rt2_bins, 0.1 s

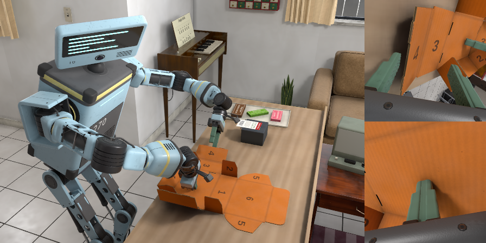R 523 -40 16, -1 42 -91, 4 -91 -42, 0. L 513 233 63, 3 -73 -68, 2 -68 73, 70. Base. Camera 942 -1133 935, -35 81 -47, 92 38 -2

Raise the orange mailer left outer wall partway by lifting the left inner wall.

0 128 128 128 128 128 128 255 128 130 123 123 128 128 93 128 128 128
